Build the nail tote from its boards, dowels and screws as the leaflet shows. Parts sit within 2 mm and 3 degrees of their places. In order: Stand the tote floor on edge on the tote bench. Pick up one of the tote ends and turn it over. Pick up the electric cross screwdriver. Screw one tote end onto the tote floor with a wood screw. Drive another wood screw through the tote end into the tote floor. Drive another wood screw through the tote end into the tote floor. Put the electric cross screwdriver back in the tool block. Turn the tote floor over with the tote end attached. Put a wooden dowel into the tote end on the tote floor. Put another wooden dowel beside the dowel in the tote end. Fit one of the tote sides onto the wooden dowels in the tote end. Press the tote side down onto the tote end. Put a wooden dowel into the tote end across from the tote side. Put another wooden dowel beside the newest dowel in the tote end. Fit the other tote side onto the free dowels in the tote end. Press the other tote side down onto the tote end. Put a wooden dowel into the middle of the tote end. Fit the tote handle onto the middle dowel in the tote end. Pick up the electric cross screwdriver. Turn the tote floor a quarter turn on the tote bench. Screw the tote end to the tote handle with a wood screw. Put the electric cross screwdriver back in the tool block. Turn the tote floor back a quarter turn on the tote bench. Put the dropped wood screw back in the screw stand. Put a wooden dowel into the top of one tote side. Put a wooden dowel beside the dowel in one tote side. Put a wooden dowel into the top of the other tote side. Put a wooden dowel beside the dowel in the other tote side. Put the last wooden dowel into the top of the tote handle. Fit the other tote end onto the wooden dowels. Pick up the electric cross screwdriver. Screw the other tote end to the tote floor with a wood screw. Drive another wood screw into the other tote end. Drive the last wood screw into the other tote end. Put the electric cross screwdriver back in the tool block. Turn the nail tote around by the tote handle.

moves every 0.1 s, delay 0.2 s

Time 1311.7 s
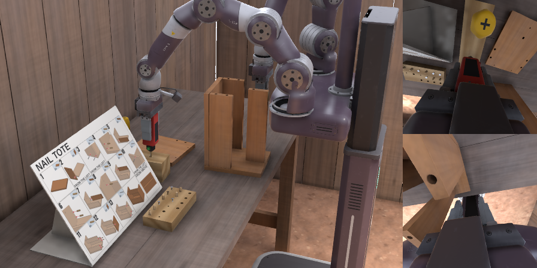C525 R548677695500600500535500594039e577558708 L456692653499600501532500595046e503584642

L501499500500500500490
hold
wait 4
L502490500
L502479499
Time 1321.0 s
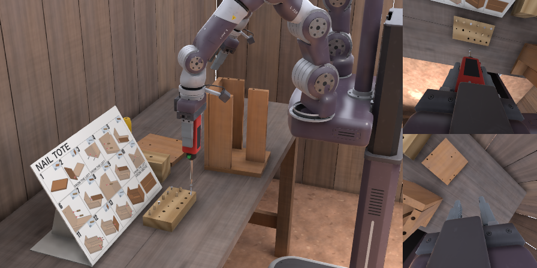C525 R501654728449585509454464581042e582558714 L491668592499600500534500594046e541563608

R476480504518481512500
R477479504518482512500
R478478504519483511500
R480478503520484511500
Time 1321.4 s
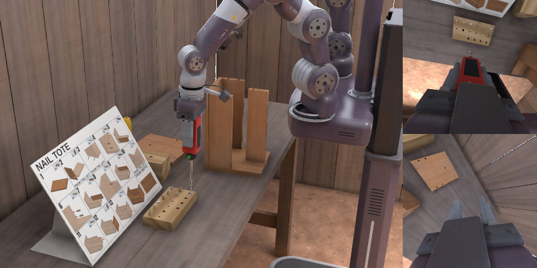C525 R490647729432573512443438554042e582559714 L491668592499600500534500594046e541563608

R485482502516488509500
R491486502511492506500
R493489502509495505500
R494490502509495505500
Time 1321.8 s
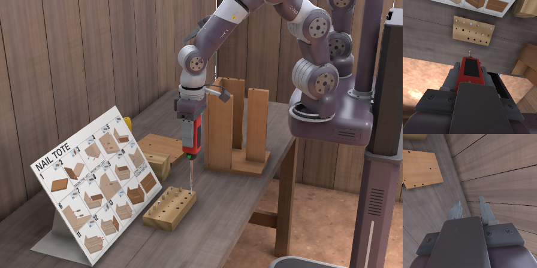C525 R483640730422561513444422528042e582561713 L491668592499600500534500594046e541563608

R494489501509494505500
R490484501513492506500
R487479500519489508500
R486478496522486509500
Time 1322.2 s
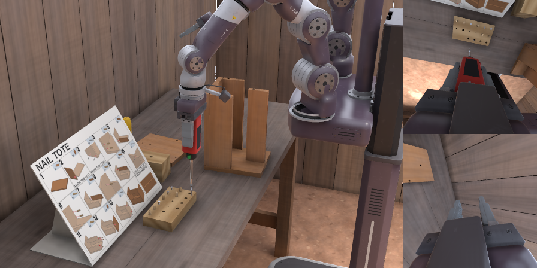C525 R479635730416552514449415510042e582561713 L491668592499600500534500594046e541563608

R487480491522484508500
R490484484521482506500
R492488479520480504500e503509499 Le500499500
R495492475519479503500
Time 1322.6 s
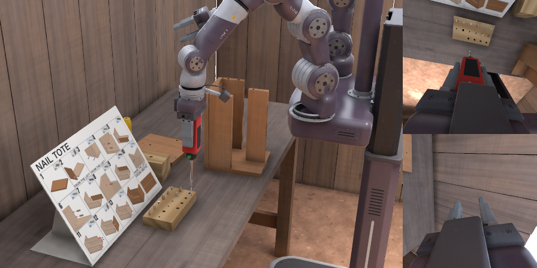C525 R473627726408539508461412472042e581562713 L491668592499600500534500594046e541563608

R498495473519478502503
R500497472518478502500
R501500471518478502500
R504503471518477502500
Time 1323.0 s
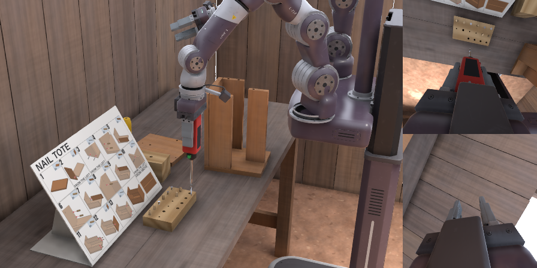C525 R471625715407535489478424439045e581564713 L491668592499600500534500594046e540563608

R507504472517477502500
R510506472517476501500
R512508473517476501500
R514510475517477501500
